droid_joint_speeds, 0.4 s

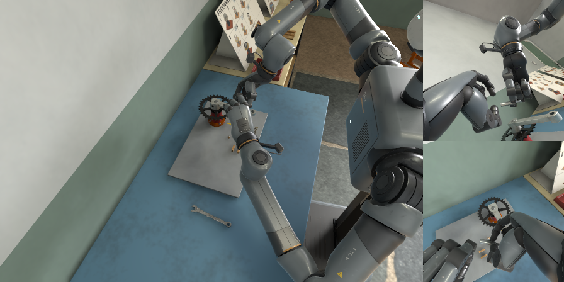R joints 98 83 -85 124 -90 65 -47, 475 -80 1003, 11 67 -74, 54 -67 -52, 0, tips 17 35 108, 25 54 109, 6 44 68, -13 41 61. L joints 22 49 -40 120 -47 4 100, 494 -43 1032, 44 -76 -49, -27 41 -87, 10, tips 17 -28 108, 26 -65 109, 6 -44 75, -13 -40 67. Torso joints 579. Camera 403 590 1682, 16 -59 -79, -97 -23 -3

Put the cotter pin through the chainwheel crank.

[0.00, 0.00, 0.00, 0.00, 0.00, 0.00, 0.00, 1.00, 0.000, 0.000, 0.000, 0.000, 0.000, 0.000, 0.000, 0.000, 0.000, 0.000, 0.000, 0.000, 0.02, -0.16, -0.12, -0.08, -0.09, -0.15, -0.09, 0.91, 0.000, 0.000, 0.000, 0.001, 0.003, -0.001, 0.000, 0.000, 0.000, 0.000, 0.000, 0.000, 0.000]
